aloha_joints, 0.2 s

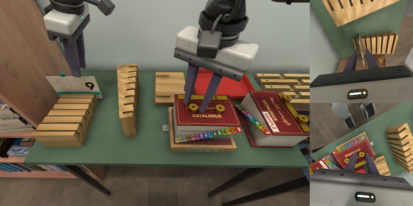R joints 116 32 -98 110 -68 89 -68, 388 -103 137, 0 0 -100, 59 81 0, 34. L joints 117 30 -108 84 103 -100 -41, 511 230 151, 1 26 -97, -100 1 -1, 34. Torso joints 256. Base. Head 0 50. Camera 147 0 421, 64 0 -77, 0 -100 0
[2.036, 0.528, -1.885, 1.464, 1.795, -1.742, -0.724, 0.26, 2.019, 0.560, -1.710, 1.917, -1.180, 1.545, -1.191, 0.26, 0.256, 0.000, 0.000, 0.000, 0.001, 0.871]

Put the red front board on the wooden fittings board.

[2.037, 0.527, -1.884, 1.462, 1.796, -1.744, -0.725, 0.26, 2.088, 0.589, -1.776, 1.919, -1.137, 1.518, -0.763, 0.57, 0.255, 0.000, 0.000, 0.000, 0.000, 0.871]
